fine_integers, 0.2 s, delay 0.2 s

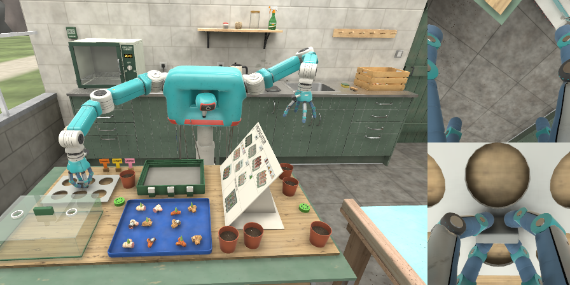R 560 -488 50, 0 -1 -100, 64 77 -1, 19, tips 0 -16 124, 17 0 124, 0 16 124, -16 0 124. L 246 482 276, 0 0 -100, 0 -100 0, 126, tips 0 73 123, 73 0 123, 0 -73 123, -73 0 123. Base. Camera 1414 95 692, -89 -3 -45, -4 100 2
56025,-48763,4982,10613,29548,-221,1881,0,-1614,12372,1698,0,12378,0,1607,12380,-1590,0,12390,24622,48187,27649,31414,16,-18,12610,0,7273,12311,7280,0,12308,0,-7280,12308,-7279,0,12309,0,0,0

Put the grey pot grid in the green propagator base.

56045,-48687,5806,10614,29550,-218,67,0,-602,11767,-135,0,11442,0,-194,11420,148,0,11429,24636,48189,27646,31415,16,-8,12610,0,7274,12311,7281,0,12307,0,-7281,12308,-7280,0,12308,7,0,0
